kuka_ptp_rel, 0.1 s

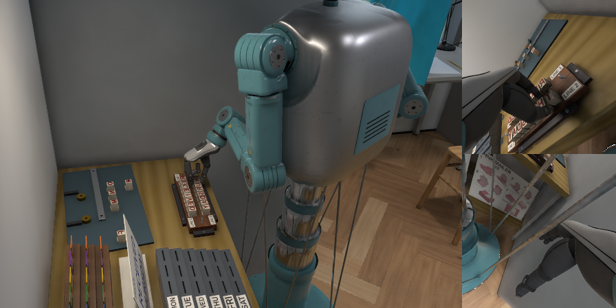R joints -32 29 -29 121 5 -49 -2, 161 -151 -5, -11 -10 -99, 76 63 -15, 96, tips 15 -12 123, 21 106 124, 4 106 125. L joints -11 1 -28 110 -45 -104 78, 269 213 46, -17 11 -98, -46 -89 -2, 6, tips 16 -31 124, 17 -60 126, 6 -45 63. Torso joints 431. Base. Camera -578 987 869, 57 -63 -53, -71 -70 7

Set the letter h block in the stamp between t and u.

L: PTP_REL {A1 -0.01, A2 0.00, A3 0.02, A4 -0.08, A5 0.01, A6 0.07, A7 0.05}
L: GRIP(0.0)
